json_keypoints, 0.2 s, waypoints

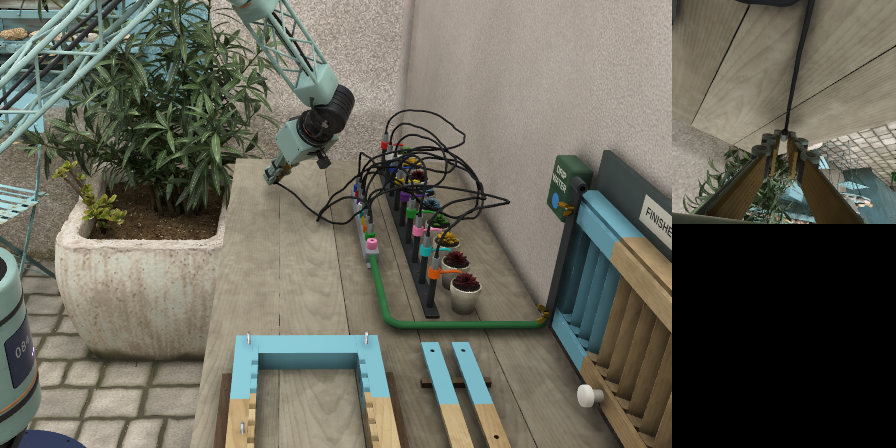R 647 490 55, -38 57 -72, -79 -60 -6, 14. Base. Camera 659 -1164 756, 9 89 -45, 100 -7 5
{"arm": {"points": [693.4, 421.6, 141.5, 660.9, 500.5, 55.5, 634.1, 480.1, 53.5]}, "base": [0.0, 0.0, 0.000]}

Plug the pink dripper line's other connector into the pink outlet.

{"arm": {"points": [694.1, 419.4, 198.2, 658.5, 488.6, 106.3, 645.2, 474.0, 102.7]}, "base": [0.1, 0.0, 0.000]}
